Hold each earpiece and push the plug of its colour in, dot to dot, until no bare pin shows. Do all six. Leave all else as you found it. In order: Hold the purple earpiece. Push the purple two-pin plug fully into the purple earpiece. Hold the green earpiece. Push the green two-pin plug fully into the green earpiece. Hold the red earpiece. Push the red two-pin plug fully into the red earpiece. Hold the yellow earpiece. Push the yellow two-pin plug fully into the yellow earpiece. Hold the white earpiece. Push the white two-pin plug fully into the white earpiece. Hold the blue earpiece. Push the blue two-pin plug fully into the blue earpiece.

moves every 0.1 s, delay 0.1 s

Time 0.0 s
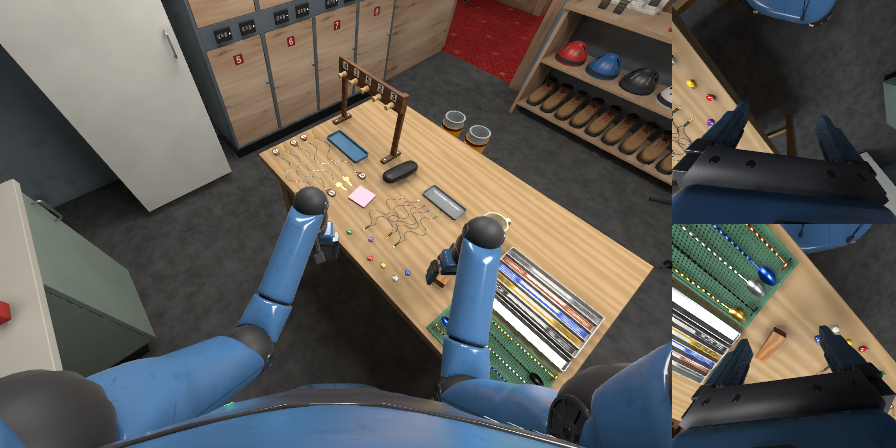C556 R575686333500600500400500499094e556652260 L486684353500600500400500499094e458646280

hold
R499499503 L500499501500502500500
R497498507500500500494 L500497502501505500490
R492495517501499500500 L501493506503512500500
R487492531502498500487 L502489511505521499490
R482489542502498500500 L502486514506528499500
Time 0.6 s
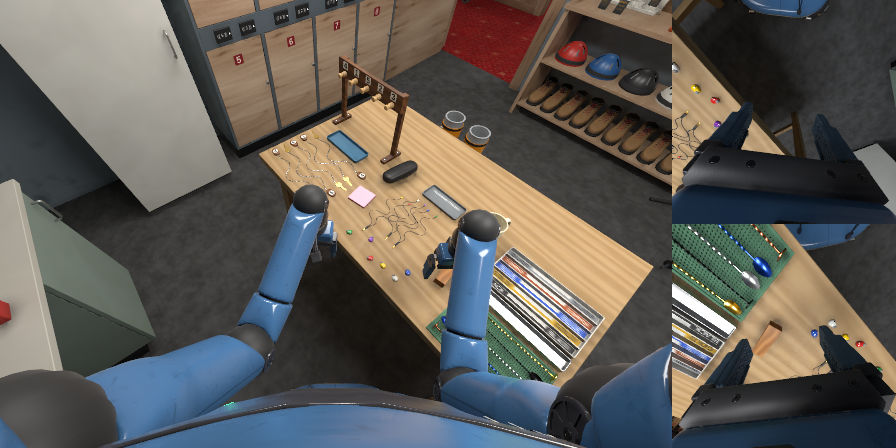C556 R573684339500600501400500498087e557652263 L486682355500600503401500513077e458646281

R479487548503498500494 L502484516507532498490
R479486550503498500500 L502483517507533497500
R479486550503497501494 L502483517507534496490
R478486550503497501500 L502483517507534496500
R478486550503498500491 L503483517506534495490
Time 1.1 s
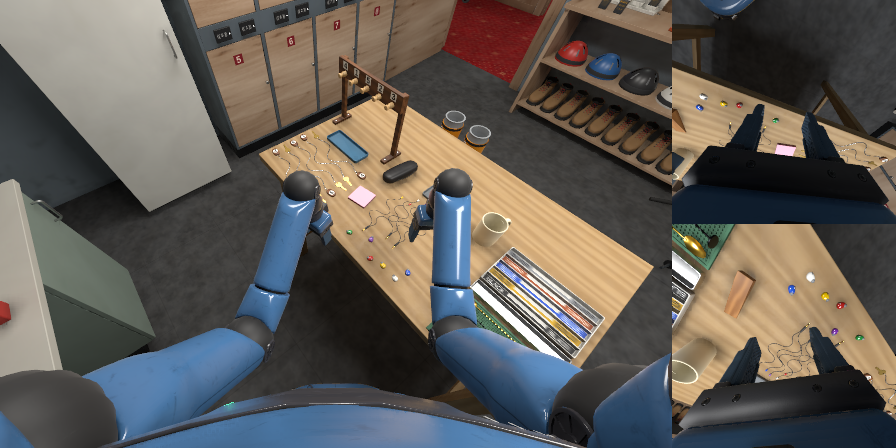C556 R562678366500600505400500493069e556646284 L487673363511599513427499568054e458644284

R477485547504498500500 L503483517504535494500
R474483540504497501487 L502482517504535493491
R467479528505496501500 L502483516503532493500
R461475515506495501489 L502485514502529494500
R459473505506495501500 L501488510501523495500
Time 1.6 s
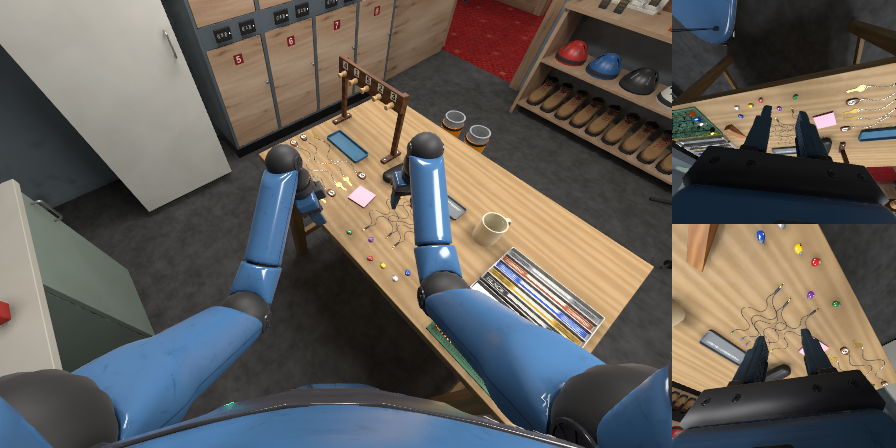C556 R546668386498599512401500488040e551635302 L489664372530595507481499598035e456639294

R460474500505496501497 L500492505501514497500
R469480498504497501500 L500496501501506498500
R481488498503498500500
R492495499 L501500500500500500500
hold
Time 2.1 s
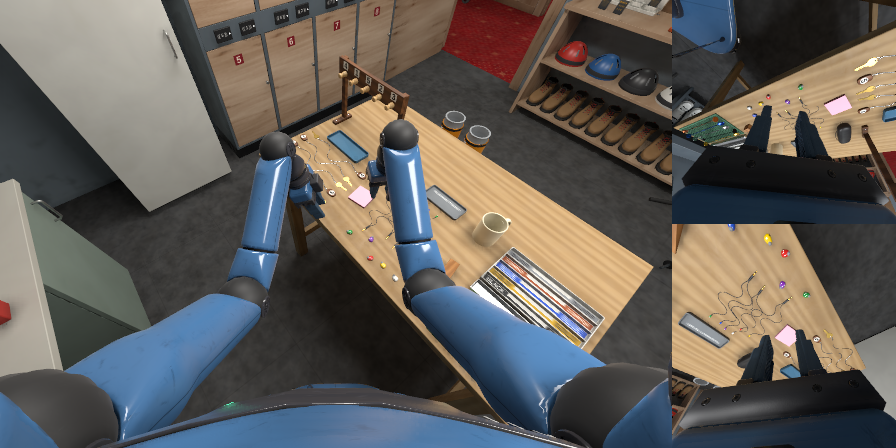C556 R530658387497598520402501482033e544634304 L489662375535594502500498600035e455636301

hold
hold
hold
R499501500 L499501499
R500505500e500506500 L499506500e500506500
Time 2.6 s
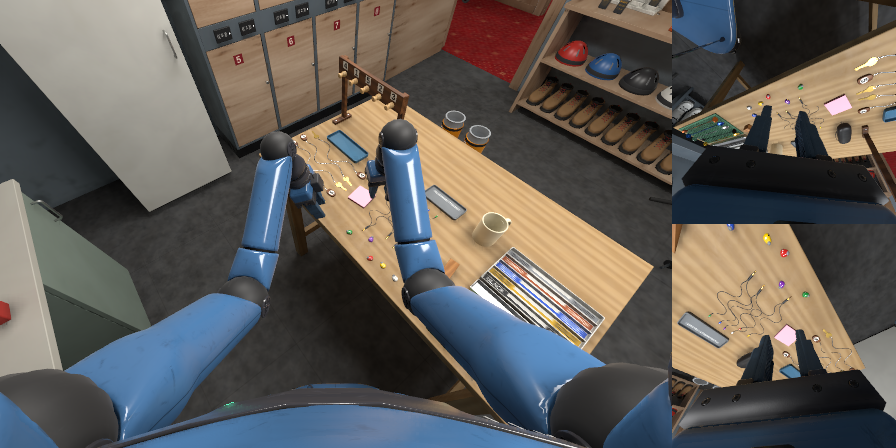C556 R530658387497598520402500482033e544634304 L489662375535594502500498600035e455635300

R500511500e500513500 L500512500e500512501
R500517500e500518500 L500517500e500518501
R500522500e500521499 L501521500e500520500
R500526500e501522498 L500526500e500522499
R500523499e501521499 L500524500e500521499
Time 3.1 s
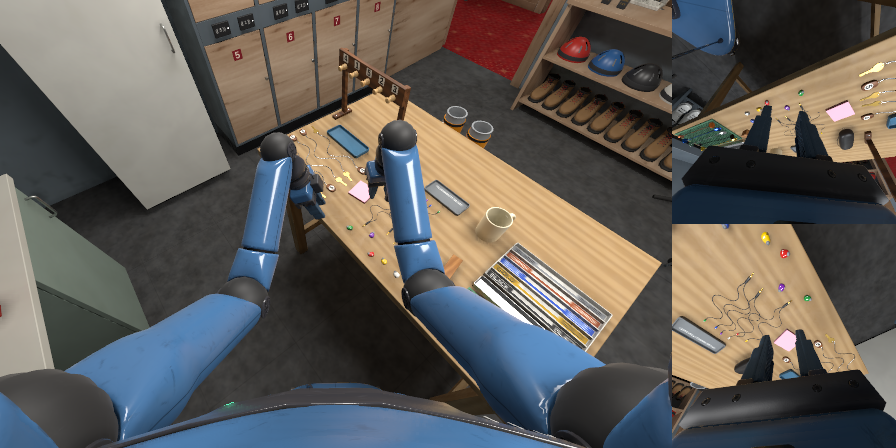C556 R530659387497598520402500482033e544633303 L489663375535594502500498600035e455634300

R500520499e501520500 L500520500e500520500
R500519500e500520500 L500518499e500520500
R500520500e500520500 L500519499e500520500
R500518500e500520500 L500519500e500520501
R500519500e500520500 L500519500e500520501
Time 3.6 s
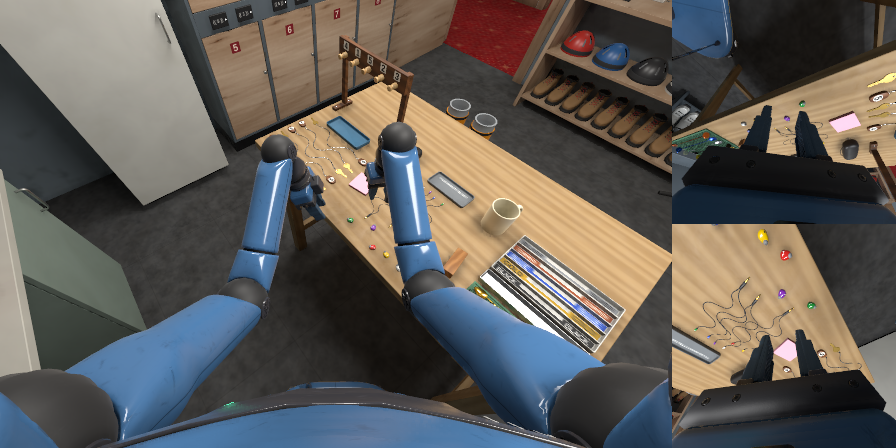C556 R530659387497598520402500482033e544633303 L489663375535594502500498600035e455635300

R500520500e500520500 L500520500e500520500
R500520499e501520500 L500520500e500520500
R500520499e500520500 L500520500e500520500
R500519500e500520500 L500519499e500520500
R500519500e500520500 L500519499e500520500
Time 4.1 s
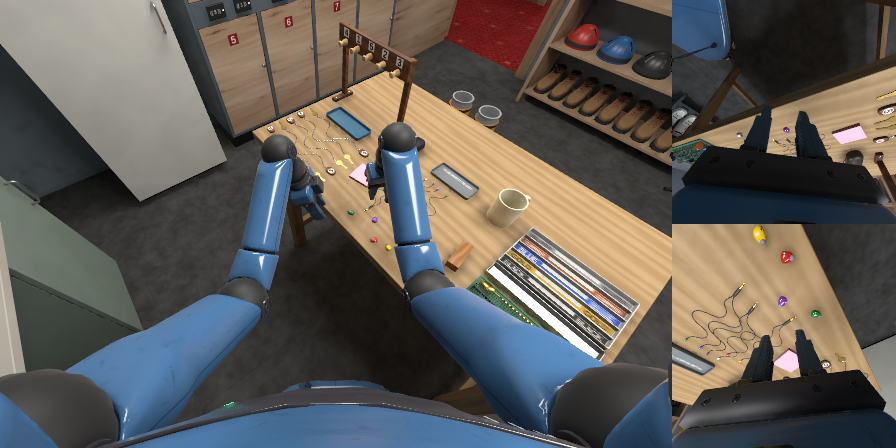C556 R530659387497598519402500482033e544633303 L489663375535594502500498600035e455635300

R500519500e500520500 L500519500e500520501
R500520499e500521500 L500520500e500520501
R500519500e500520500 L500519500e500520501
R500516500e500519501 L500516500e500519501
R500510500e500516502 L500511500e500516502
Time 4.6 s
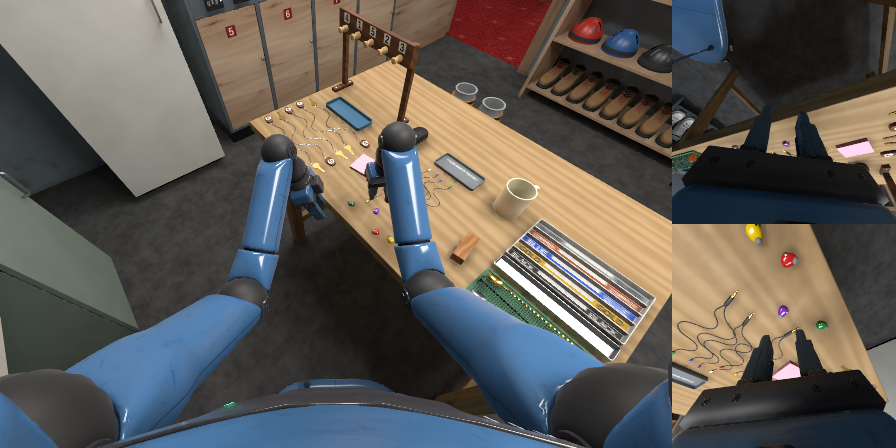C556 R530659387497598520402500482033e544633303 L489663375535594502500498600035e455635300

R500505499
hold
hold
hold
R500500500
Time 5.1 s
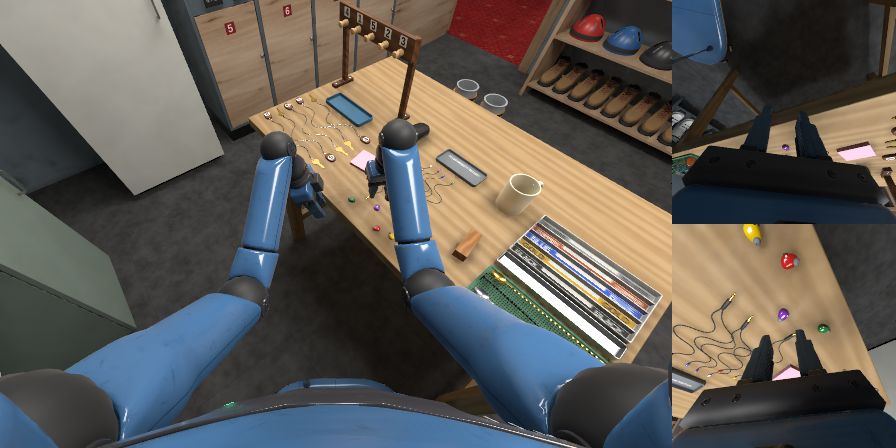C556 R530658387497598520402500482033e544634304 L489661375535594502500498600035e455635301

hold
R500502500499501500500
R500504499499504500500
R501509499497510500500
R501516498495516500500
R501520498495518500500
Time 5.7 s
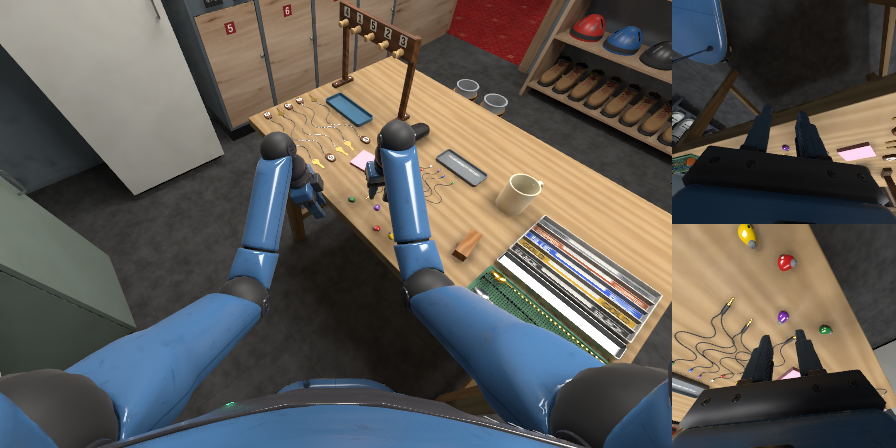C556 R530660387498598517401500489033e544633304 L489662375535594502500498600035e455635301

R501521498495516500500
R500518498496511500500
R500513499499505500500
R500508500500502500500
R500504500
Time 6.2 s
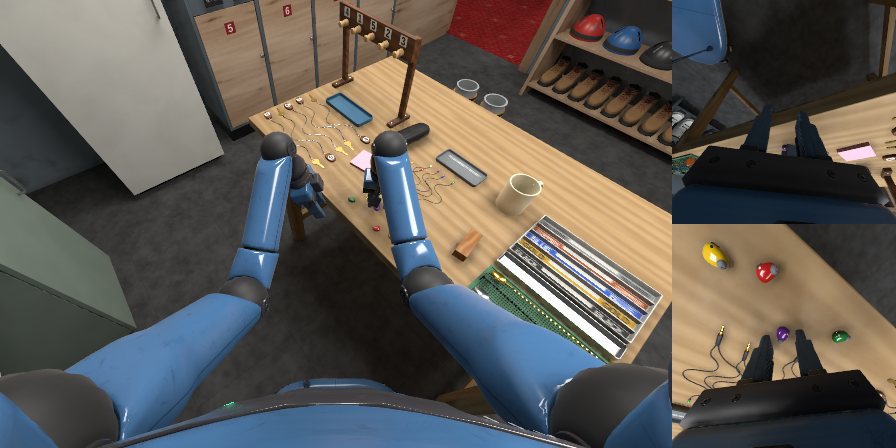C556 R530670386502599510401500513033e543633304 L489662375535594502500498600035e455635300

R500502500
hold
hold
R500501500
R500500500500500500467
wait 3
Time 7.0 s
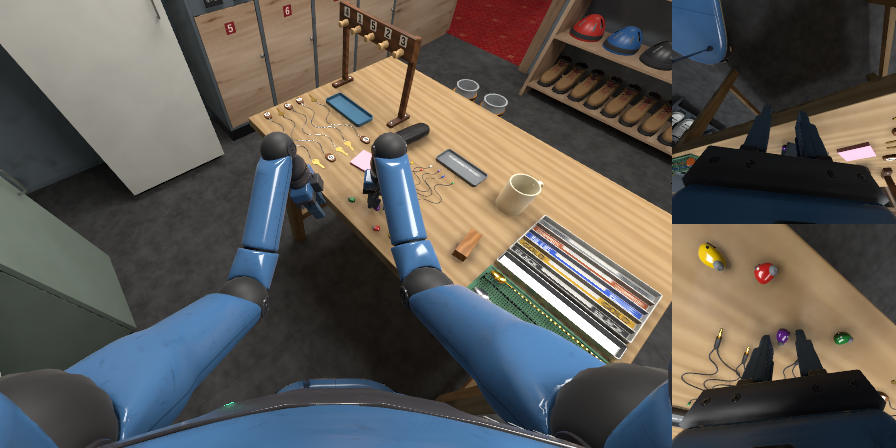C556 R530671386501600510401500514033e543633304 L489662375535594502500498600035e455635301

hold
hold
hold
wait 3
R500497499 L502500500500501499500
R499494499500499500500 L505500501499502498500
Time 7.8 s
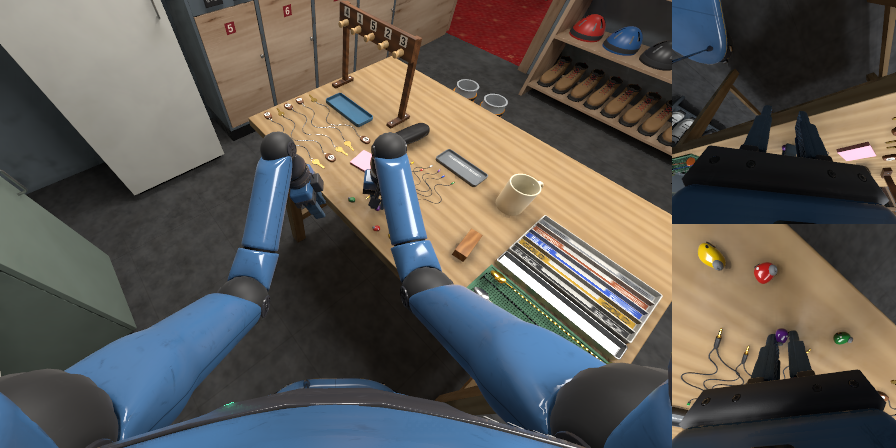C556 R530671386501600510401500514017e543633304 L489662375535594502500498600035e455635301

R494490499500496500500 L510498503499503496500
R487488497500493500500 L514498504499505495500
R480493495500490500500 L512498503499504496500
R478500495500489500500 L507499502499502497500
R484507496500492500500
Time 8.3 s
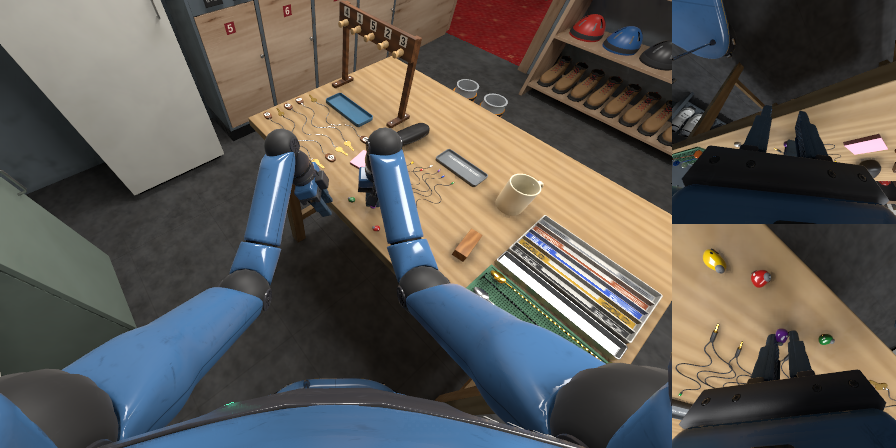C556 R525666384500599510400500504017e541633304 L494661377541591498506500600035e456633303

R492511498
R498509499500499501500 L500499500
R500505500500499500516
hold
hold
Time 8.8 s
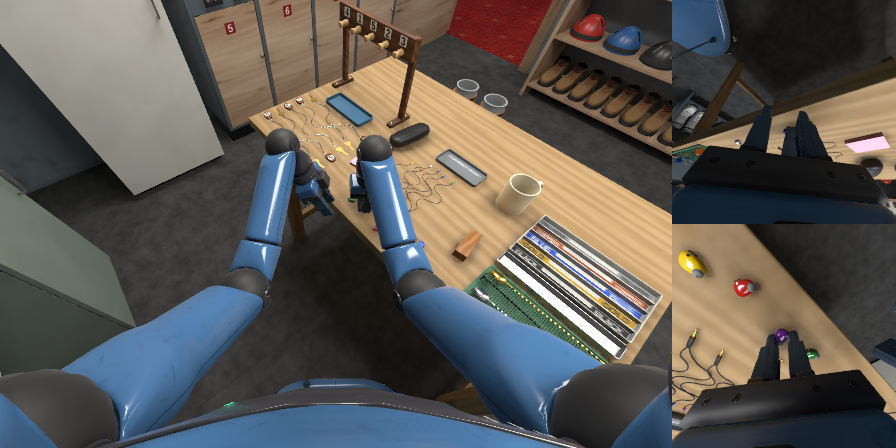C556 R520670384500600510400500496017e539634303 L495661377542591497507500600035e456633304

hold
hold
hold
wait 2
R500497499
R501494500
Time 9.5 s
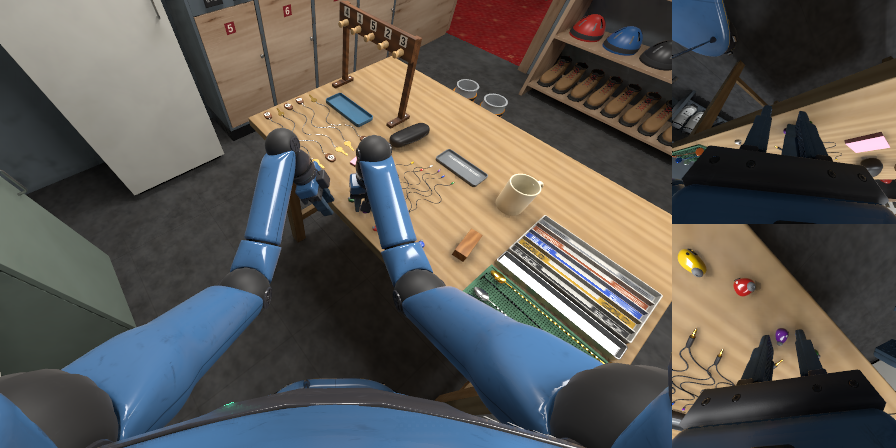C556 R520670384500600510400500496033e539633303 L495661377542591497506500600035e456633304

R505490503501502500500
R512487507503505501497
R524488514506509501500 L501500500
R535491521509512500500 L503500500501500502500
R542494526511515499500 L512500501501500507500
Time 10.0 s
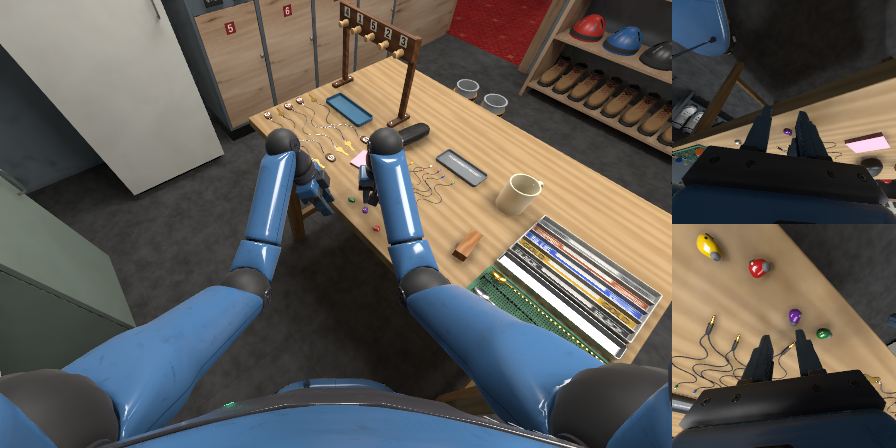C556 R528665388500599516400499506033e542633304 L495661377542591497506500600035e456633304

R546496528512516498500 L523501503501500512500
R547497528512517498495 L536502505501500519500
R547497529512517497493 L545503506501500524500
R547497529512517496500 L547503506501500525500
R548496529512517495497 L541502505502500522500
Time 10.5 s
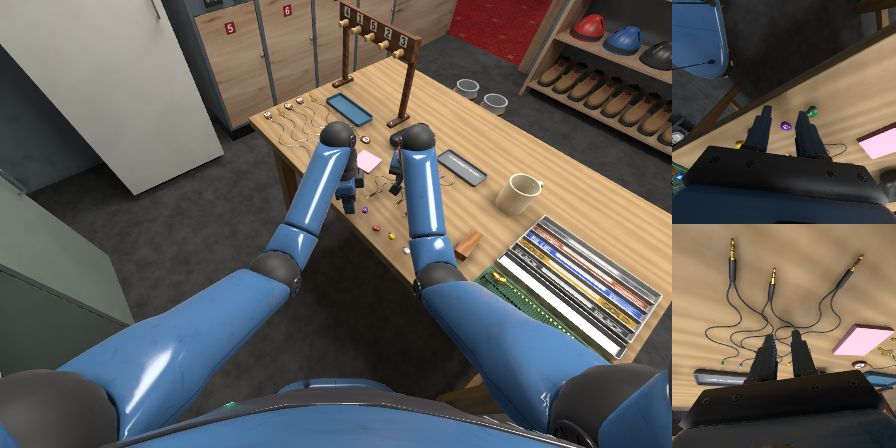C556 R553663404512593535407498536023e549632306 L512663379511599499507501600035e471625308

R547496528511517495500 L528501503502500516500
R545496528511516494500 L515500502501500509500
R541497526510515493500 L506499501
R536496523508514494500
R525497516506509496500 L499500499500500500500
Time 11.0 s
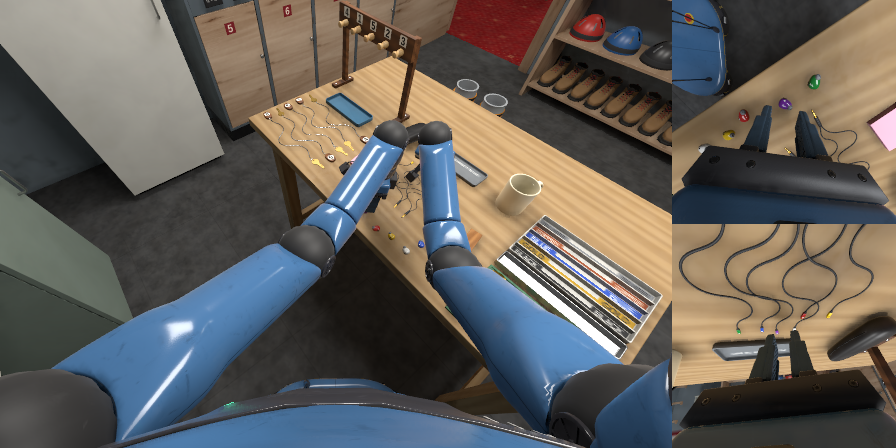C556 R578662419534583545422498562020e555627312 L523663381490600500507500600035e487610313

R514498508504505498497
R506499502502502499497
L500500500
R499500500500500499497 L500500500
hold
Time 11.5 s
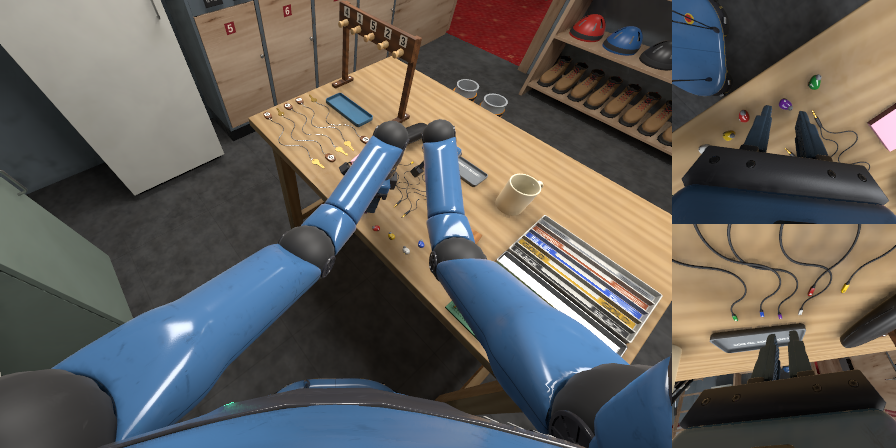C556 R584661422539579547426497567017e557624315 L523663381490599500507500600035e487610313

hold
hold
hold
L500501500500499500500
L500504500500497500500
L501509501500496500500
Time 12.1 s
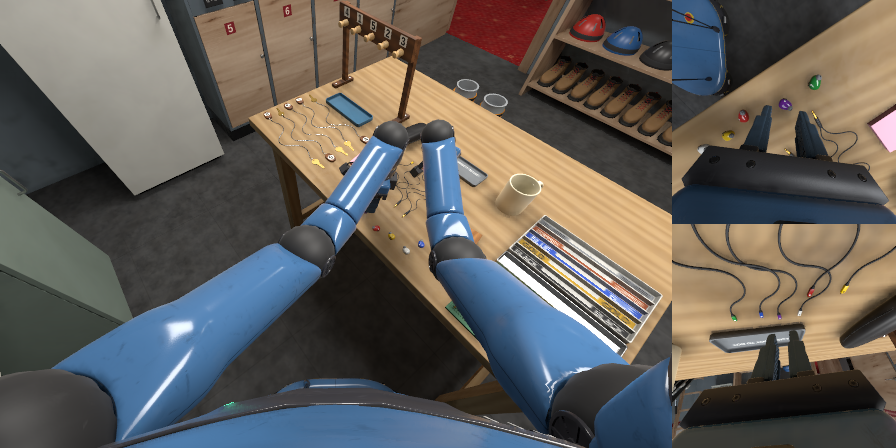C556 R583661422540579547426497567017e556624315 L523664381490599500505500600035e487610313

L501513501501495500500
L501513500500496500500
L501511500500498500500
L500506501
L500503500
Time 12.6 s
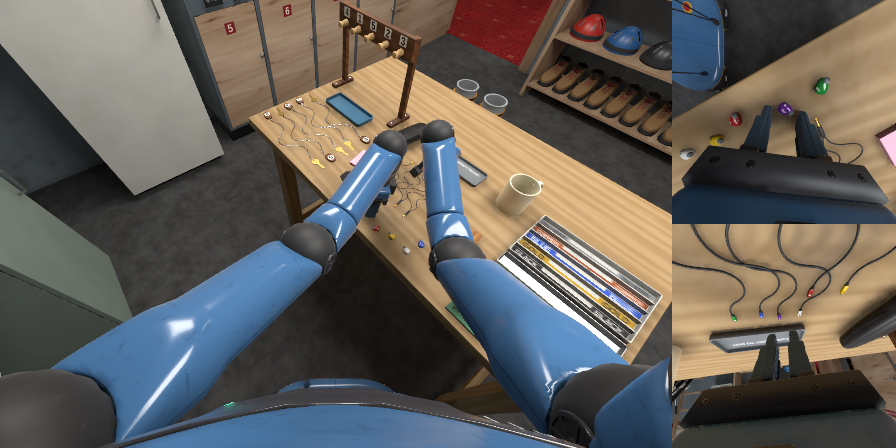C556 R583661422540579547426497567017e556624315 L524670381490599500499500600035e487609314

hold
hold
L500500500500500500465
hold
hold
hold
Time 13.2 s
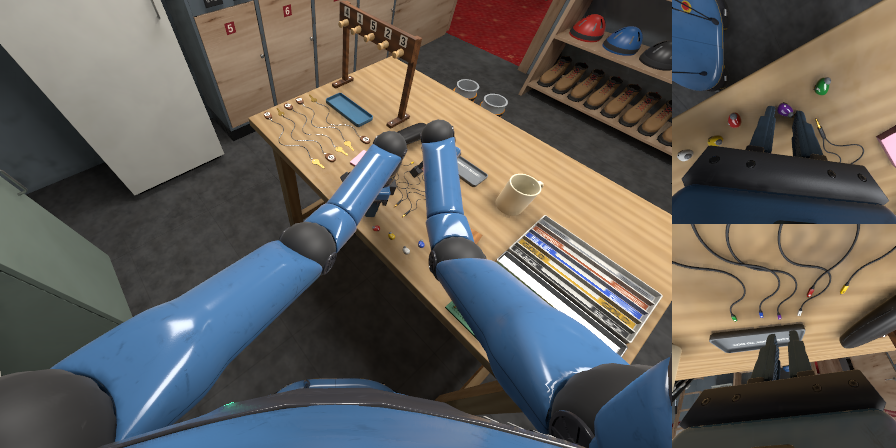C556 R583661422540579547426497567017e556624315 L524670381490599500499500600021e487608314

hold
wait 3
R501497501500501499500 L500497500
R502495502501503498500 L500493501500500499500
R502494502501503497500 L502482505501499494500
R502495502501502496500 L504472511502497487500
